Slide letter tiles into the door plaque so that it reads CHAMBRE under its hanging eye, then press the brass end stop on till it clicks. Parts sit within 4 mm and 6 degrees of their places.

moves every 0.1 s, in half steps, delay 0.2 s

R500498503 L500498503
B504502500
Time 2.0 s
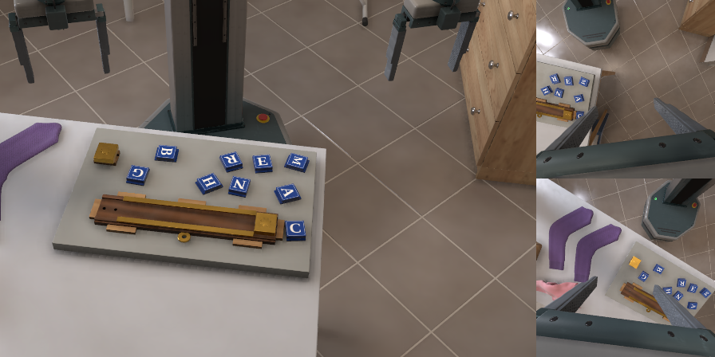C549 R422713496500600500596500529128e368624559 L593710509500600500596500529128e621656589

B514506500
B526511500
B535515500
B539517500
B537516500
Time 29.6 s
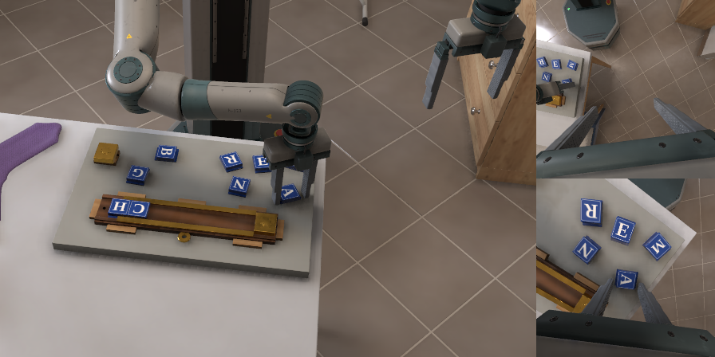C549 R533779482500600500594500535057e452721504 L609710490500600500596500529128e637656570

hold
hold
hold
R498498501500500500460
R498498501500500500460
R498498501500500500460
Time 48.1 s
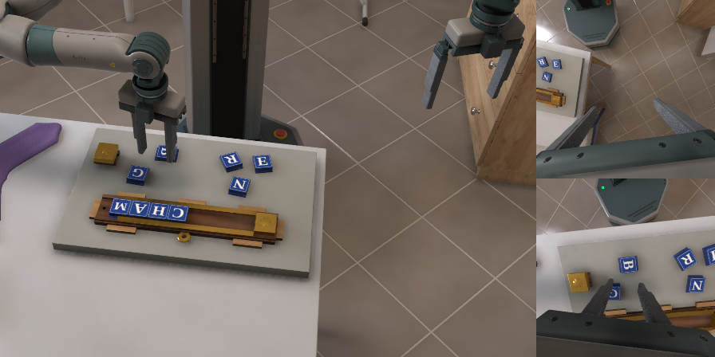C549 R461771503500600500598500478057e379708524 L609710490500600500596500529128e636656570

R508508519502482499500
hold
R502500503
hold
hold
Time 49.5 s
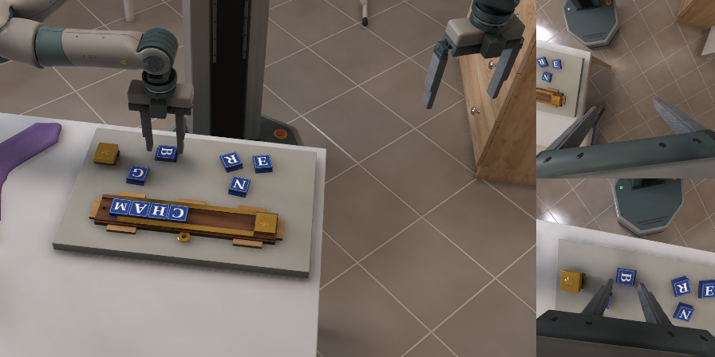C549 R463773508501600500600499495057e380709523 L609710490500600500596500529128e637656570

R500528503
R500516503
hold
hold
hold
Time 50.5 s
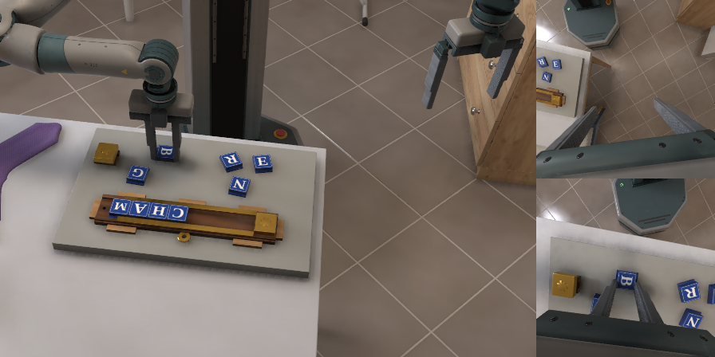C549 R463779508500600500600500495040e380712524 L609710490500600500596500529128e636656570

R501482502500500500490
R500466500500502500500
R493456493500510500500
R484454484500522500500
R471462466499542498500
R457472449499562498500
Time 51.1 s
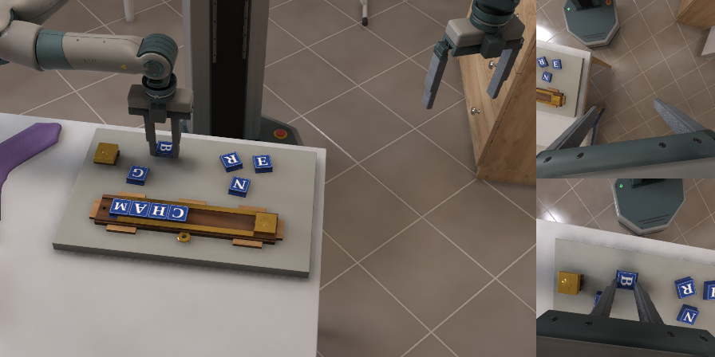C549 R462774507500600500600500491040e379710524 L609710490500600500596500529128e636656570

R442484431498582497500
R432492421498594497500
R427496414497602495500e467482526
R426498412495604496500
R425498411494604499500
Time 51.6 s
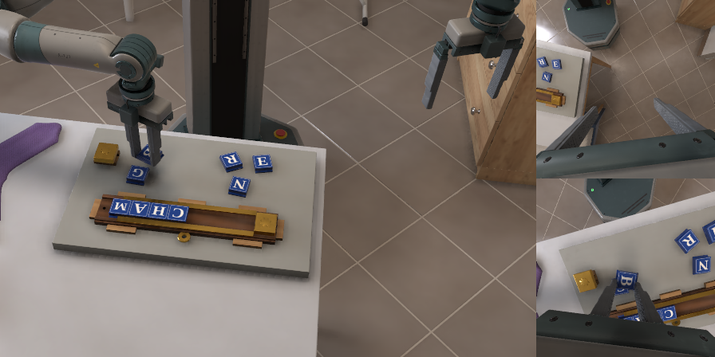C549 R451769493502600499579498439040e372706529 L609710490500600500596500529128e637656570

R425500414494602499500
R433504422494592499500
R444510434496578501500
R461514454496556501500
R476514473497536502500
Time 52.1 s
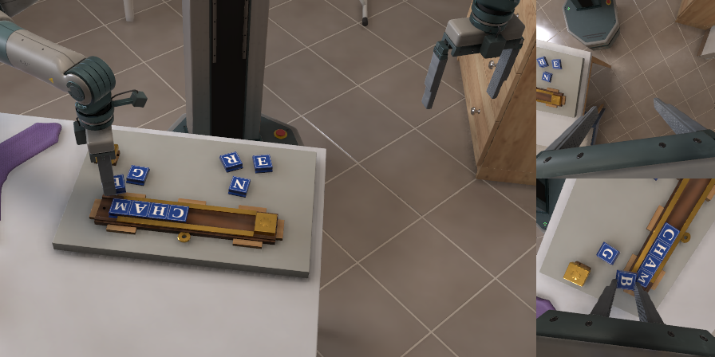C549 R436770475502600495519495402040e369704532 L609710490500600500596500529128e636657570

R489508488
R496502498498506501500
hold
hold
hold
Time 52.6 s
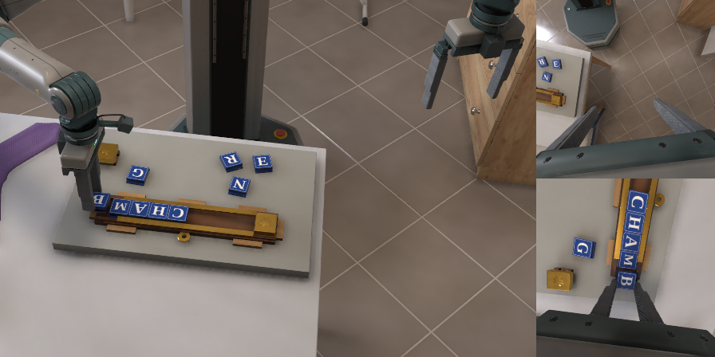C549 R430773468499600493492493401040e369706532 L609710490500600500596500529128e636656570

R501508502
R501516502
R502518503
R502510503
R502504506
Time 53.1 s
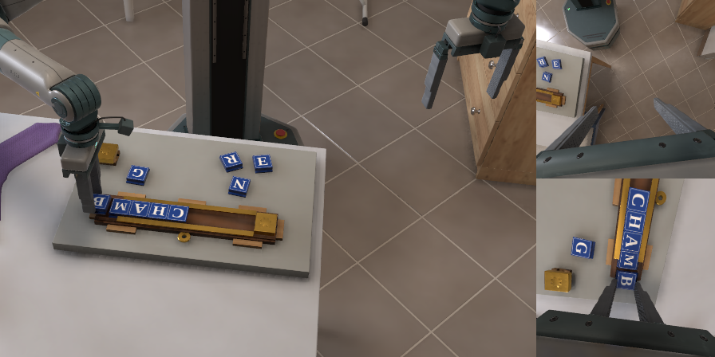C549 R430775468499600493492493401040e369706532 L609710490500600500596500529128e636656570

R500502507
R501502504506500498500
R504502502513500498500
R513502501513500498500
R524500500
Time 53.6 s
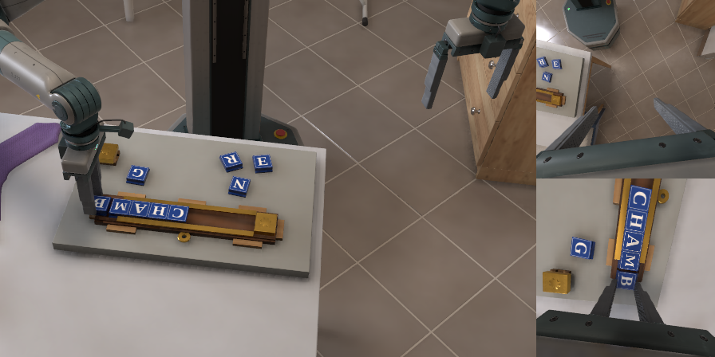C549 R430776469500600497492497400040e370707531 L609710490500600500596500529128e636656570

R539498497
R549498497
R547498497
R536498499500500500500
R522498499
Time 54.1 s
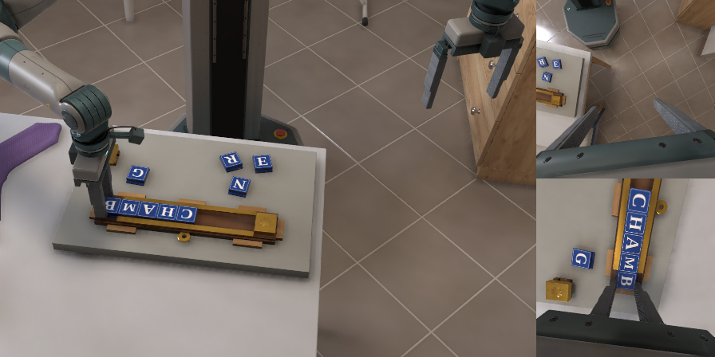C549 R438777468500600500492500400040e376710527 L609710490500600500596500529128e636656570

hold
hold
hold
R500498503500500500517
hold
hold
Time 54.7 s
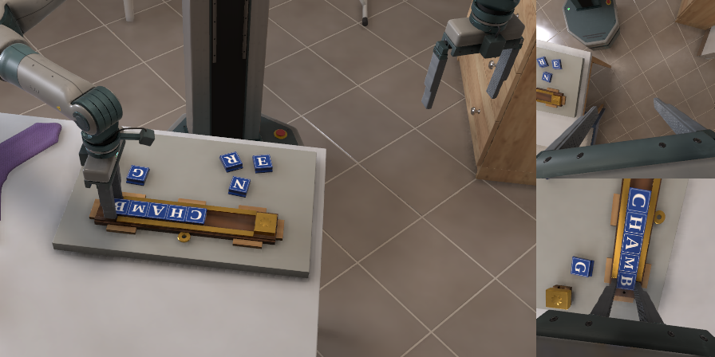C549 R441777467500600500491500400040e378710525 L609710490500600500596500529128e636656570

hold
R501490502e504492495
R501476502
R502466503500496500500
R507466507500486500500
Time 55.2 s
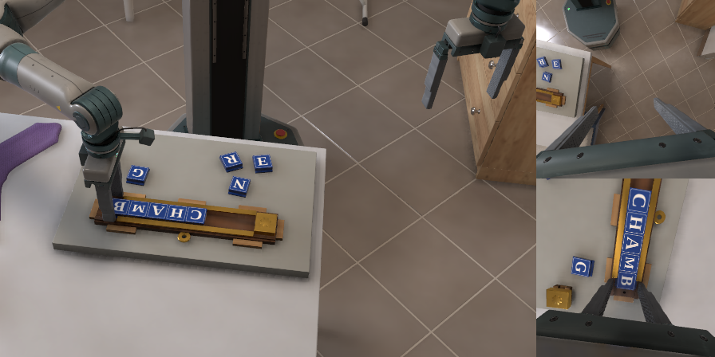C549 R441776468500600500491500400057e378710525 L609710490500600500596500529128e637656570

R518472515500470500500
R529480521500452500500
R538486527500432500500
R545492532500416500500
R550496536500408500500
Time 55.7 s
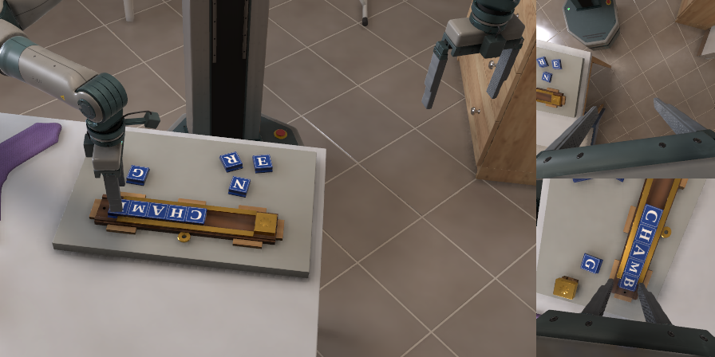C549 R445770470500600500519500402057e379707524 L609710490500600500596500529128e637656570

R554498538500404500500e523498481
R554498538500402500500
R553496536500402500500
R554498538500402500500
R554498538500404500500
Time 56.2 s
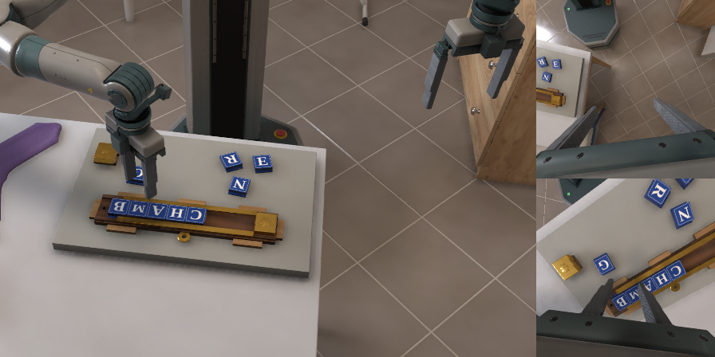C549 R455770477500600500576500435057e382707521 L609710490500600500596500529128e637656570

R552498539500404500500
R554498538500404500500
R553498536500402500500
R554498538500402500500e536498477
R554498538500402500500e537494476
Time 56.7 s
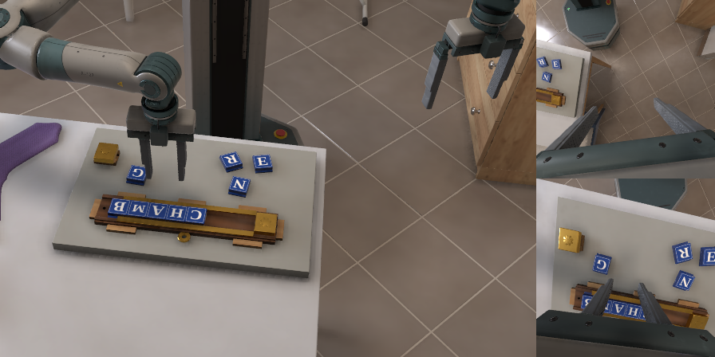C549 R469770486500600499599500513057e389708516 L609710490500600500596500529128e637656570

R554498538500402500500
R551498538501404502500
R551498538500404500500
R553498536500402500500
R554498538500402500500
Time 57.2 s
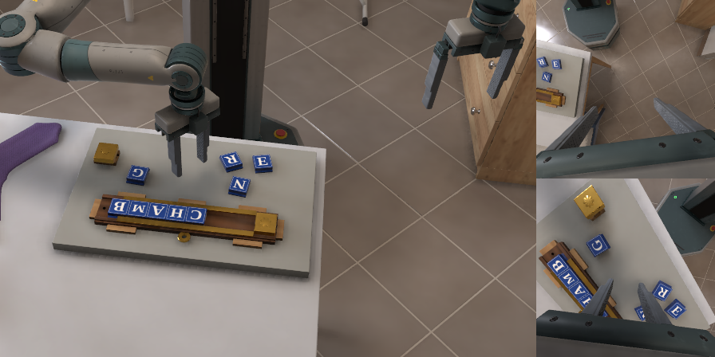C549 R479770494500600500568500573057e396707512 L609710490500600500596500529128e637656570

R552498539500402500500
R552500539500404500500
R549502534500410500500
R543506531500420500500
R533510523500438500500e535498487
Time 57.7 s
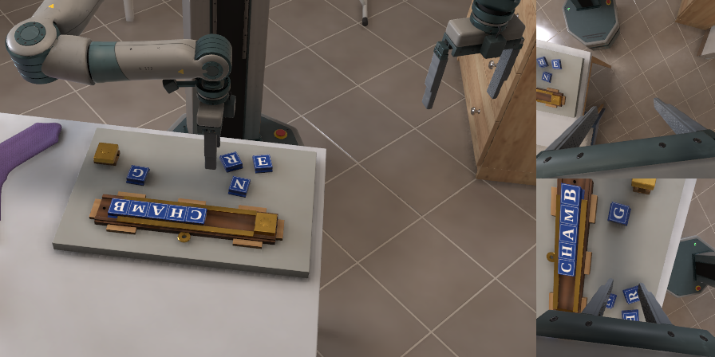C549 R491770502500600500499500600057e406708508 L609710490500600500596500529128e637656570

R521512517500458500500
R511510512500476500500
hold
hold
hold
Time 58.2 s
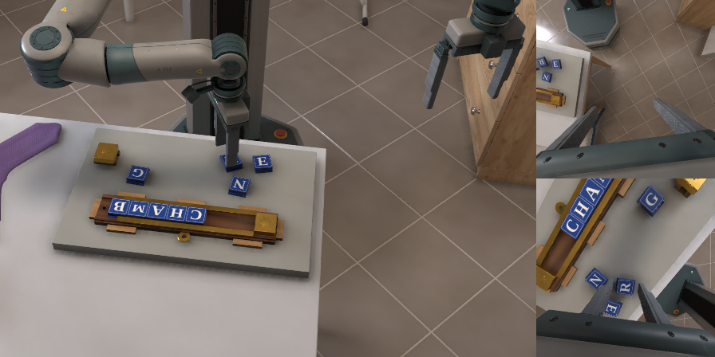C549 R497772506499600500461500592057e413708505 L609710490500600500596500529128e637656570

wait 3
R498498501
hold
hold
R498514501
R498530501
R498536501
R500530500
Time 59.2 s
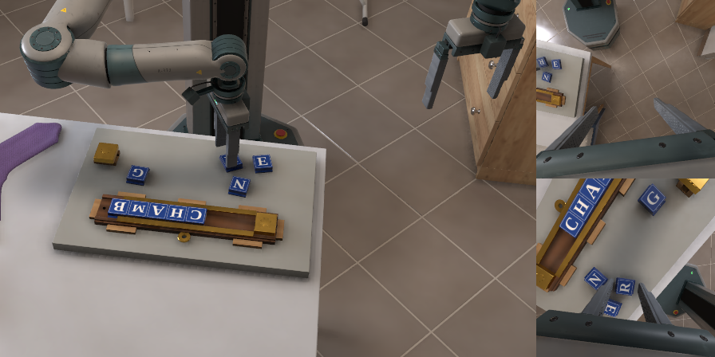C549 R497774506500600500461500592057e413708505 L609710490500600500596500529128e637656570

R498516501
hold
hold
hold
R500498500500500500460
R500498500500500500460
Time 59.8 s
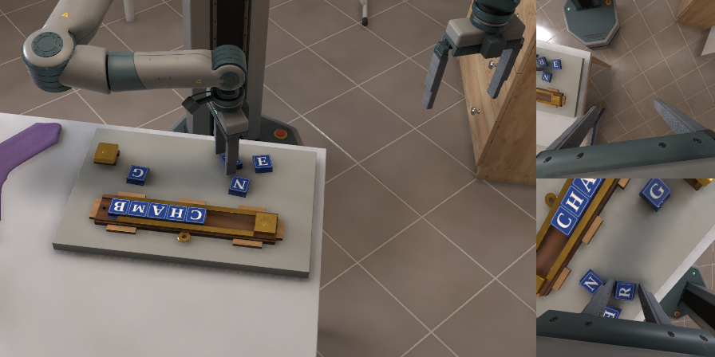C549 R497779506500600500461500592057e412712506 L609710490500600500596500529128e637656570

R501498502500500500460
R500498503499500498490
R500490503499500498490
R498476501500500500490
R493462497
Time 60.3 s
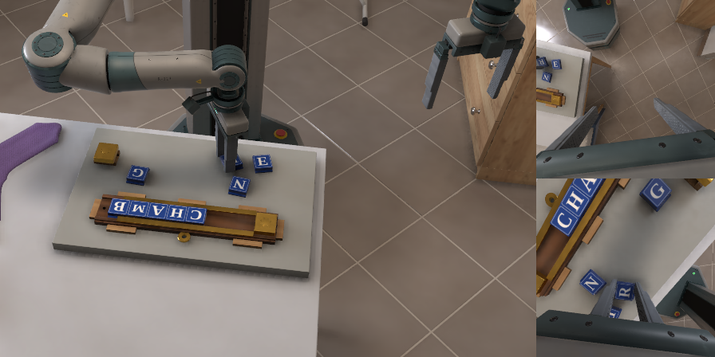C549 R497779506500600500461500592040e412712506 L609710490500600500596500529128e637656570

R481454491500504500500
R460456482500508500500
R435464467499514498500
R411478453499518498500
R388490442497522500500
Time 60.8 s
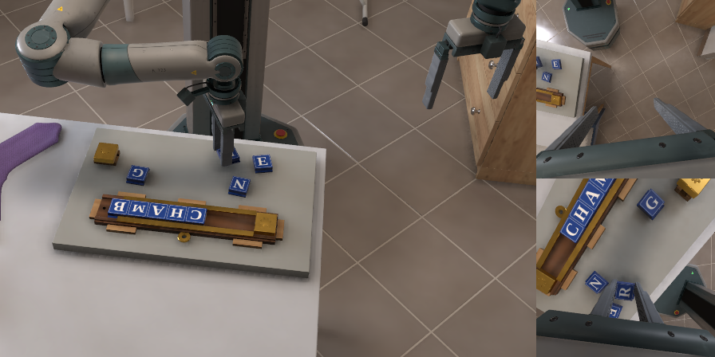C549 R493771503500600499464501593040e406706507 L609710490500600500596500529128e637656570

R378496434497526500500
R372498433494528499500
R371498432494528499500
R373498430496526501500e421474551
R373498430496526501500e430474549
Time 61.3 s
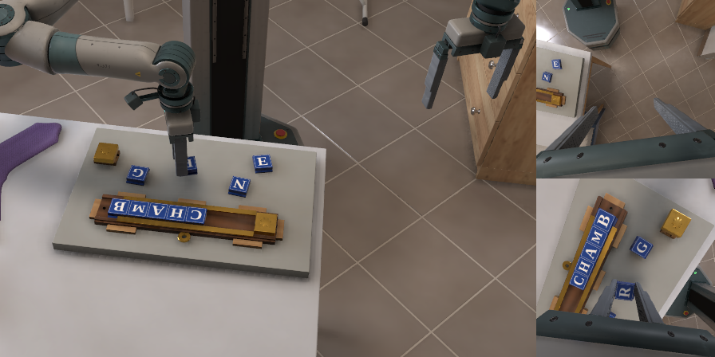C549 R470769491501600498479502598040e388703516 L609710490500600500596500529128e637656570

R373500430496526501500
R380504437496526501500
R395508444496522501500
R418512457496518501500
R446514472497512502500
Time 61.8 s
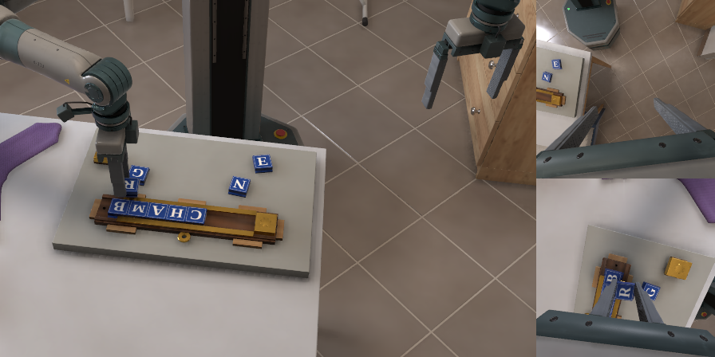C549 R439770474501600495502505600040e370698529 L609710490500600500596500529128e637656570

R470512485
hold
R497500500
hold
hold
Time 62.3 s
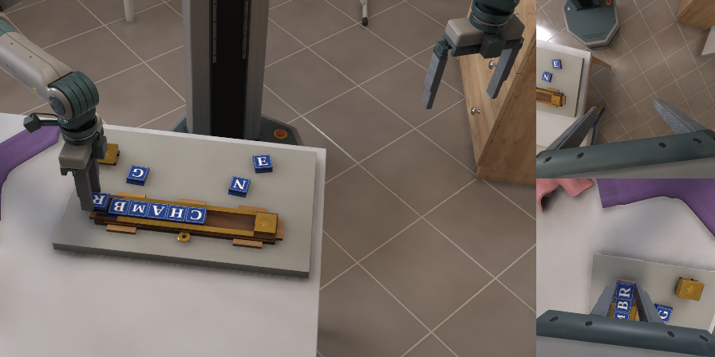C549 R430773468500600494509506599040e368699531 L609710490500600500596500529128e636656570

hold
hold
R502496503
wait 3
R501506502
R501514502
R501516504
R501512504
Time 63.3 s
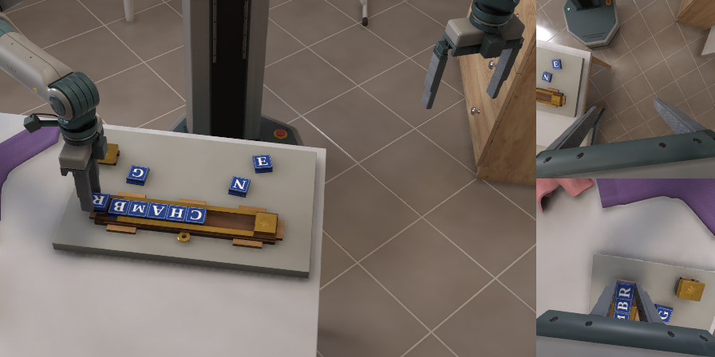C549 R430773468499600494509506599040e368699531 L609710490500600500596500529128e636656570

hold
R500502507
R502502506506500498500
R505502504513500498500
R513502501
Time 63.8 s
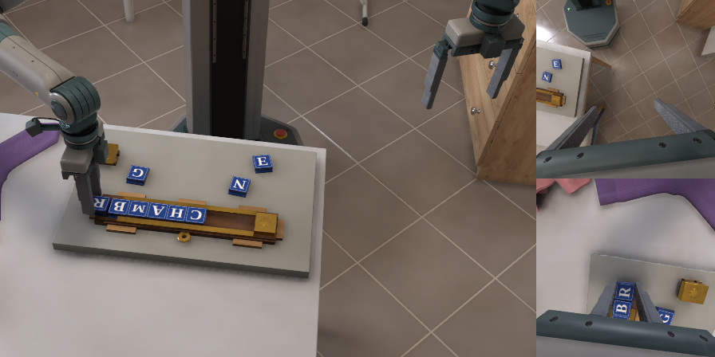C549 R430776469500600494509506599040e368700531 L609710490500600500596500529128e636656570

R526500499507500500500
R543500499
R555498498
R552498498
R542498497
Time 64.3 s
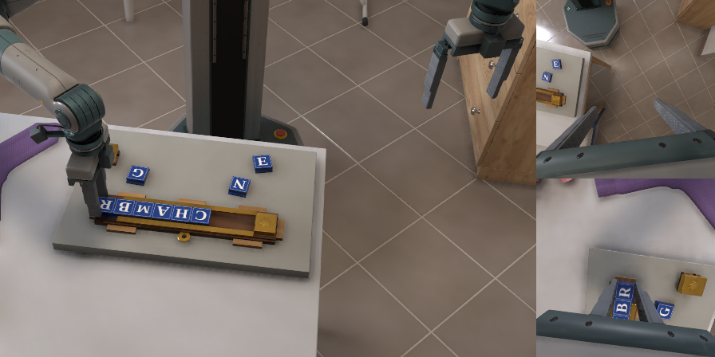C549 R435776468500600500509500600040e374702527 L609710490500600500596500529128e636656570

R524498500
hold
hold
hold
R501498502500500500517
hold
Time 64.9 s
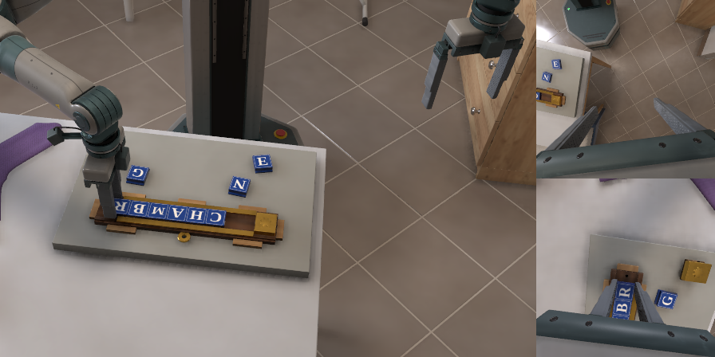C549 R441776468500600500509500600040e377702524 L609710490500600500596500529128e636656570

hold
R501498502
R501490502
R501476502
R506466505
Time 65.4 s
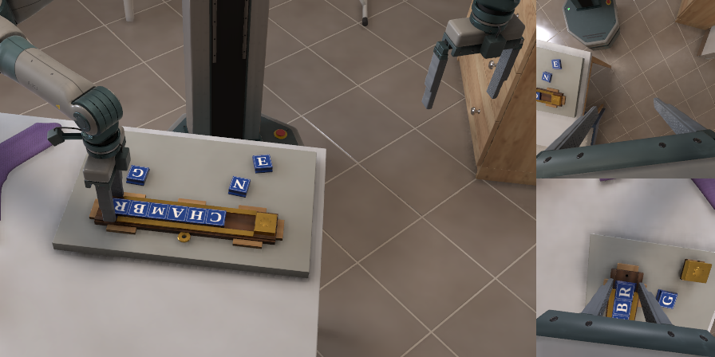C549 R441776468500600500509500600057e377702524 L609710490500600500596500529128e637656570

R518466512500498500500
R541474523500496500500e515492487
R567480536500494500500e530498477
R592486548500492500500e543502467
R612492558500490500500e557510460
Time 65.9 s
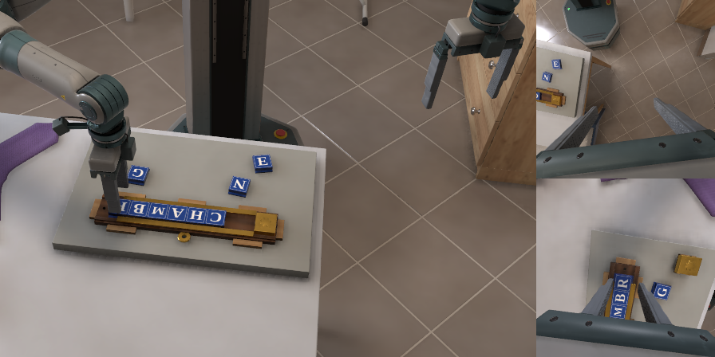C549 R445771470500600500507500600057e378701523 L609710490500600500596500529128e637656570

R625496563500488500500e570512453
R629498566500488500500e585518450
R629498566500488500500e590520451
R629498566500488500500e599522453
R630498567502488499500e603518455
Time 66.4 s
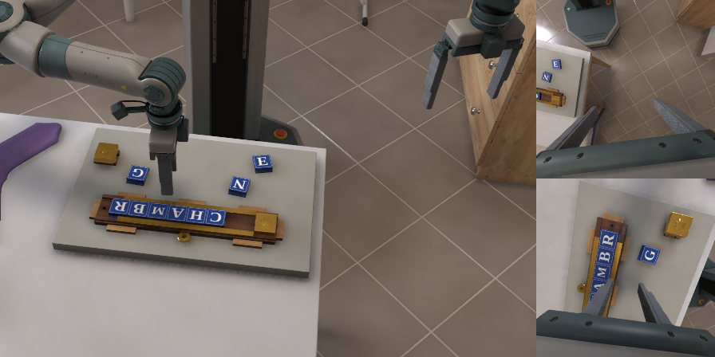C549 R471770483500600499499501600057e390702515 L609710490500600500596500529128e637656570

R630498567502486499500
R630498567502486499500
R630498567500488500500
R620502563500490500500
R605506556499490498500
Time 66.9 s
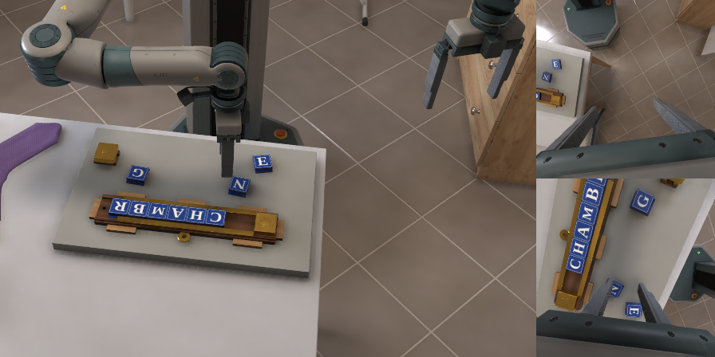C549 R504770499500600500488500599057e419707503 L609710490500600500596500529128e637656570

R582510543500492497500
R555512530
R530510518
R511504509500498500500
hold
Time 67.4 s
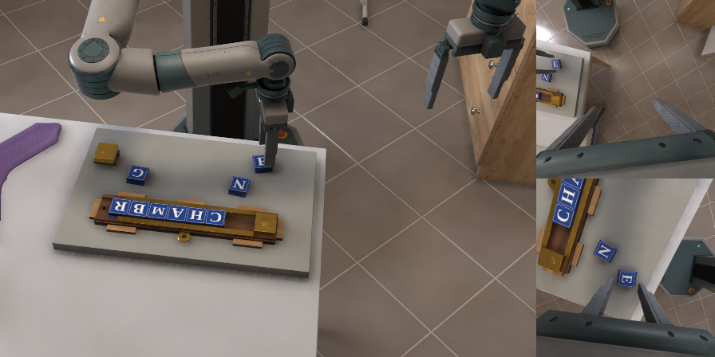C549 R521772507500600500483500599057e436710501 L609710490500600500596500529128e637656570

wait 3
R498500501
R497500500
hold
R496498501
hold
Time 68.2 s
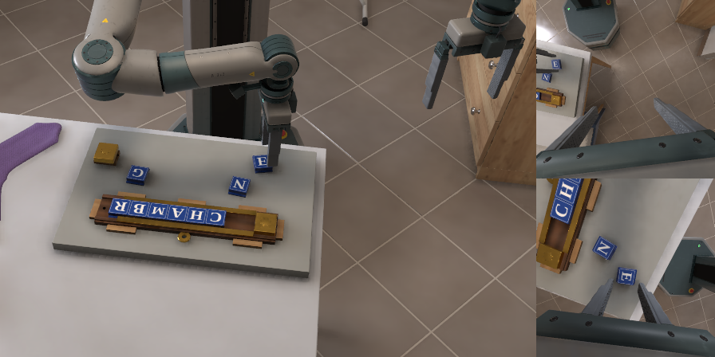C549 R521772507500600500483500598057e437710501 L609710490500600500596500529128e637656570

hold
hold
R498516501
R498532501
R498536501
R498528501
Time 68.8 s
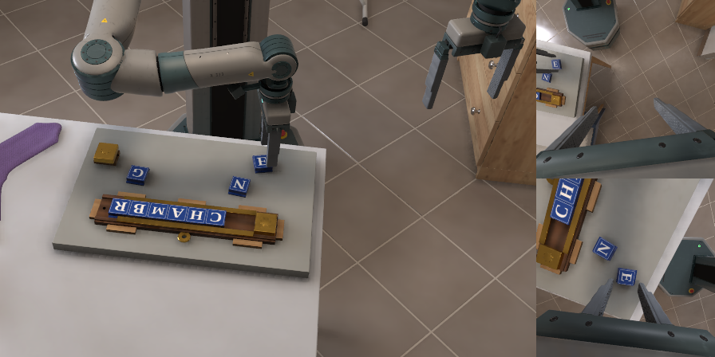C549 R521774507500600500483500598057e437712502 L609710490500600500596500529128e637656570

R498516501
hold
hold
hold
R500498503499500498460
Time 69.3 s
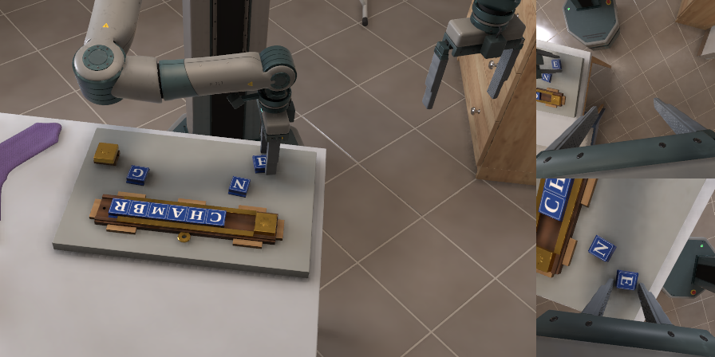C549 R521779507500600500482500598057e437714502 L609710490500600500596500529128e637656570

R500498503500500500460
R500498503500500500460
R498498501500500500490
R498496501500500500490
R498484501500500500490
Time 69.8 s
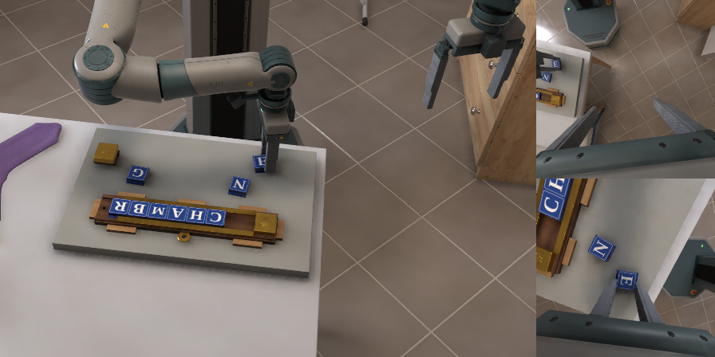C549 R521779507500600500483500598040e437714502 L609710490500600500596500529128e637656570

R497468502500502500500
R489456498500510500500
R478452493500522500500
R461460486500540500500e464478498
R443472479502558499500e446484504
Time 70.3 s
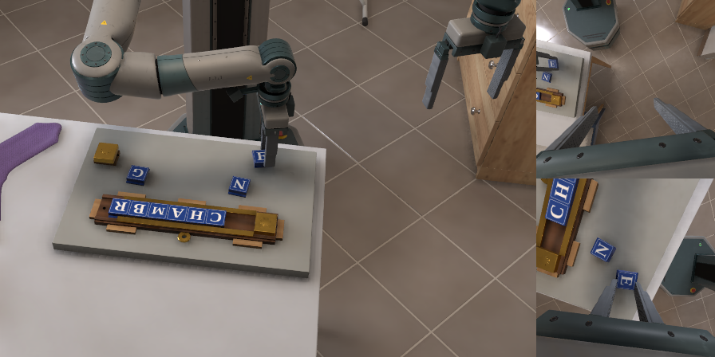C549 R520774507500600500486500599040e436712502 L609710490500600500596500529128e637656570

R425484470503578500500
R413492466503590500500
R409496464502598499500
R406500463502598499500
R408498462502600499500
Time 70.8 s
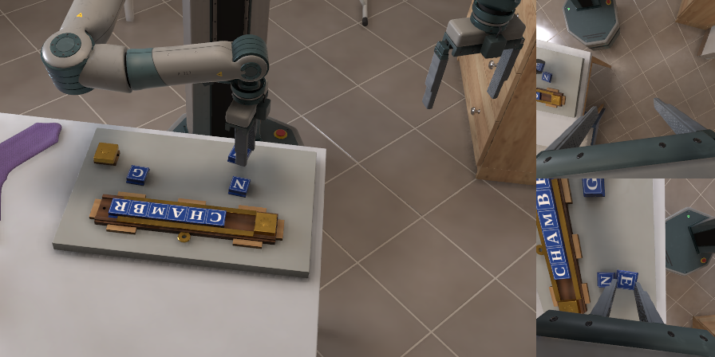C549 R506769501501600501539499592040e423709503 L609710490500600500596500529128e637656570

R408500462502600499500
R408498462502600499500
R408498462502598499500
R408498462502598499500e423492537
R408498462499598498500
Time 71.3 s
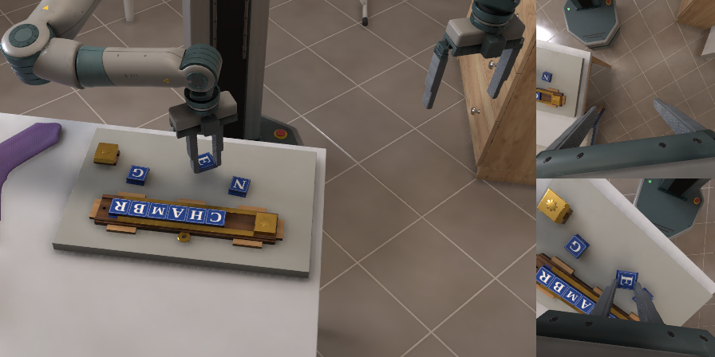C549 R483769491503600501595497530040e399711512 L609710490500600500596500529128e637656570

R408498462499600498500
R408498462499600498500
R406498461499600498500
R406498461499600498500
R406498461499598498500
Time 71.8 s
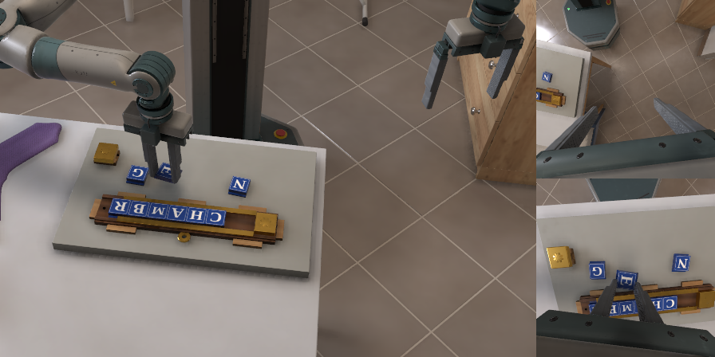C549 R464769483504600498592495462040e386709519 L609710490500600500596500529128e637656570

R406498461497598500500e457486533
R408500462497600500500e460484530
R410502463497598500500
R418506467497588500500
R429508472498574501500
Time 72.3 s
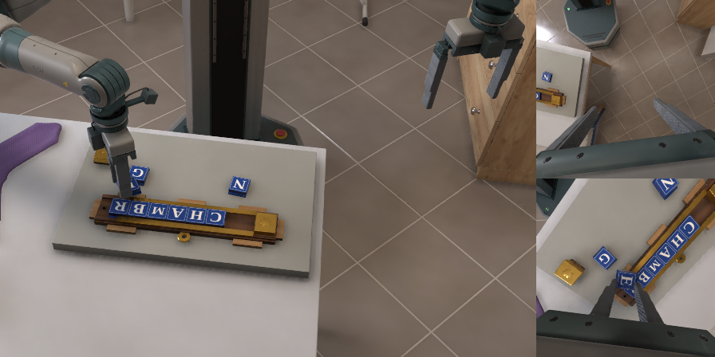C549 R441770473502600494531494405040e372706529 L609710490500600500596500529128e637656570

R450512481498552501500
R468514489498534501500
R485510496
hold
R501498502500502500500
